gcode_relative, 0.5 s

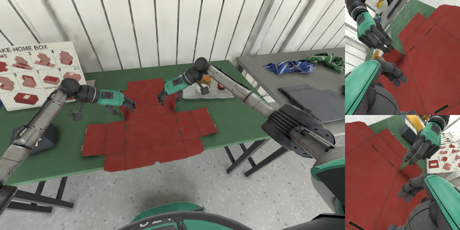R 562 -101 105, 14 14 -98, -2 99 14, 52, tips 15 14 125, 24 80 125, 6 80 125, -10 40 66, -22 39 60. L 547 111 96, 20 -16 -97, -2 99 -17, 53, tips 15 -13 124, 24 -80 126, 6 -81 125, -10 -40 66, -22 -39 60. Base. Head -11 46. Camera 112 -17 559, 62 -14 -77, -20 -98 2

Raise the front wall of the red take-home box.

T1 G91 G1 X-8.5 Y102.8 Z-49.0 A-6.8 B6.5 C-0.2 S51.9
T2 G91 G1 X-132.3 Y-40.0 Z-18.5 A3.2 B7.8 C0.2 S52.5
